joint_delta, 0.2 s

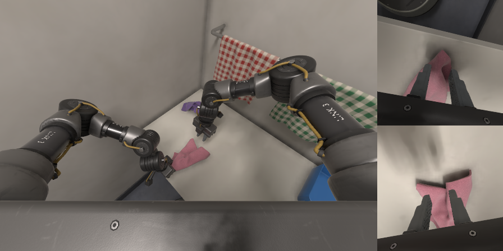R joints 84 8 -117 87 -59 0 35, 487 -68 112, -6 7 -100, -71 -70 0, 30. L joints 66 20 -116 117 -55 -47 131, 341 98 49, 18 -18 -97, 72 69 0, 31. Torso joints 855. Base. Head 0 56. Camera 121 0 759, 56 0 -83, 0 -100 0

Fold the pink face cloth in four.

R500508499520502481509500 L527491490519486516508500 B500500500
